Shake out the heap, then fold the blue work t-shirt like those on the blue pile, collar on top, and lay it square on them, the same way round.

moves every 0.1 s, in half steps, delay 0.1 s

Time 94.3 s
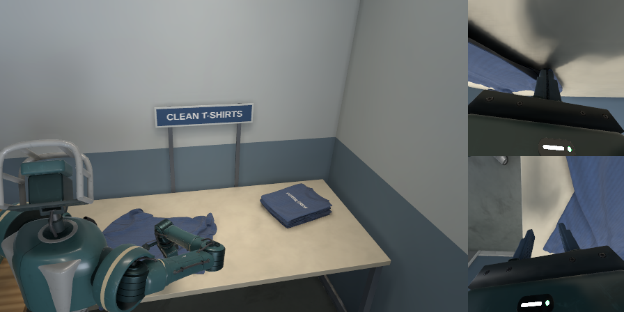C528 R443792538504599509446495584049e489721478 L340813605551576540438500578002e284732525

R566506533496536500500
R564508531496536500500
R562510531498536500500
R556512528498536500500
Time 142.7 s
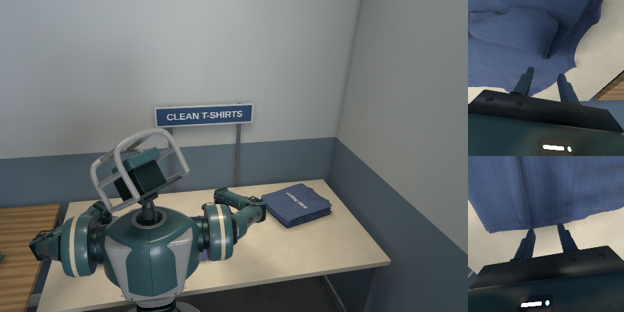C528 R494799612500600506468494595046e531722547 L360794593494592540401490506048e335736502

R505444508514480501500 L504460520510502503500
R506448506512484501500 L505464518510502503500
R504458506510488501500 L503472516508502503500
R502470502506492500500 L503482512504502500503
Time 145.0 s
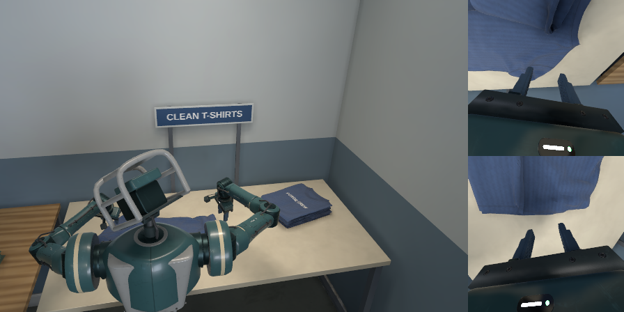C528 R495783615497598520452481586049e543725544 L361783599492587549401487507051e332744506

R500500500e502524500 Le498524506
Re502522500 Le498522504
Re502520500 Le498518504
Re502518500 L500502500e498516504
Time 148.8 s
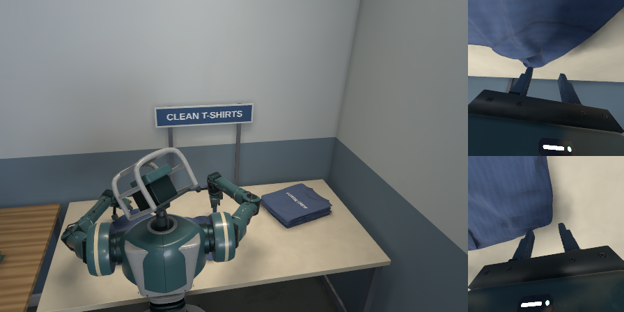C528 R482801649499600509481490598049e526741583 L365801650512577562402499521051e344760542

R492508503500504500500 L501508510
hold
hold
hold
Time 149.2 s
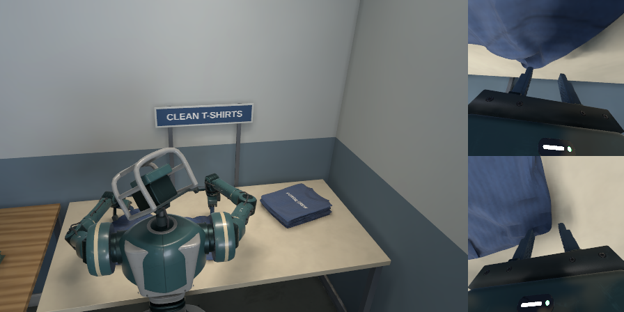C528 R479803650499600509485491598049e523742584 L365803653515575564403500523051e346760544

R500504500 L498504502
R500510500498500500500 L498510504500500498497
R502516500 L496514506
R502522500496500500500 L493520508
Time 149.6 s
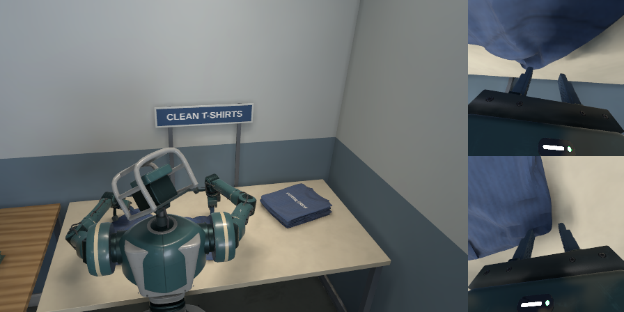C528 R479804650499600508485492599049e522742584 L365804654515575564403500523048e347761544

R502526502496500500500 L493522510
R502528502496500500500 L493524512500500500497
R502526502496500500500 L491524509
R500524502 L495520508
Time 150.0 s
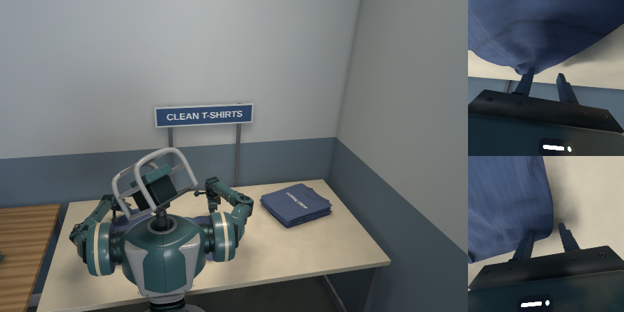C528 R480810651499600505485495599049e519744584 L363809656515575564403501523045e350761546

R502518502498500500500 L496516506
R502512500 L498510506
R500506500 L498504504
hold
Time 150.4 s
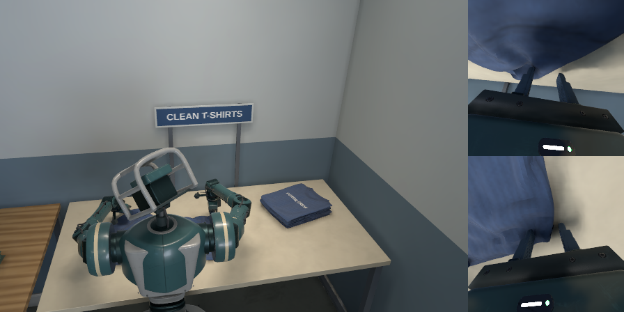C528 R480814651499600503485496599049e517746584 L363812657515575564403500523045e352761547

hold
L500502500
R500502500 L500504500
R500506500 L500506500
R500508500 L500508500
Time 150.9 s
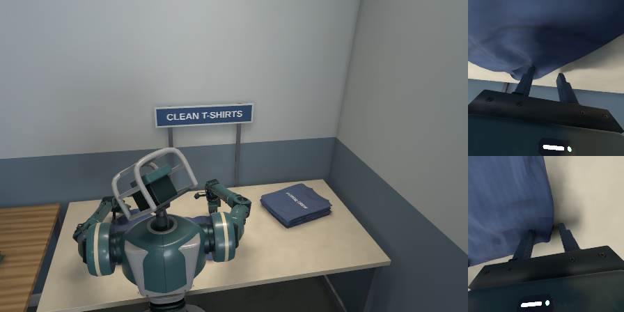C528 R480814651499600504485496599049e517746584 L362813657515575564403500523045e353761547

R500506500 L500508500
R500508500 L500508500
R500508500500500500494 L500506500500500500493
hold
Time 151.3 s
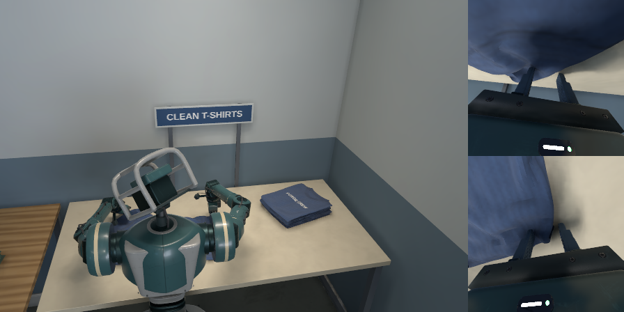C528 R480815651499600504485496599049e516746584 L362814657515575564403500523045e353762548

R500508500 L500504500
L500506500
R500508500500500500493 L500508500500500500494
hold
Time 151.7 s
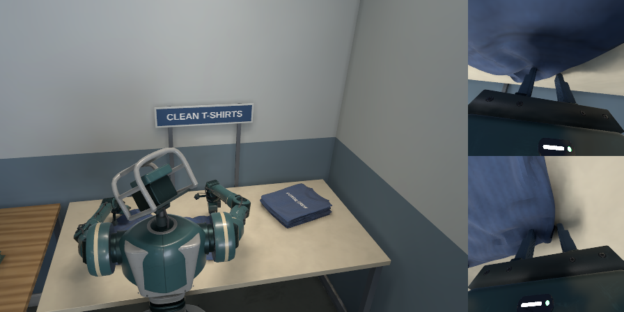C528 R480815651499600503485497599043e516746584 L362814657516575564403500523038e354762548

R500508502500500500492 L498508500498500502492
hold
L498510500
hold
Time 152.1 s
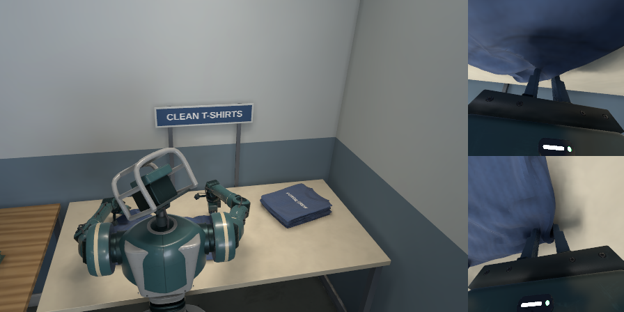C528 R480815651499600503485497599028e516746584 L363814657516575564403500523024e354762548

R500508502502500500493 L498510500498500500494
hold
hold
hold
R500510500500500498492 L498512500498500502493
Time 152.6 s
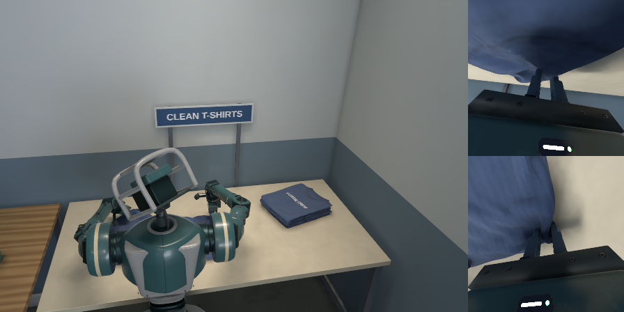C528 R480815651499600503485496599021e516746584 L363814657516575564403501523018e354762548

hold
R500508502 L496510500
hold
R500508502500500500495 L496510500498500502496
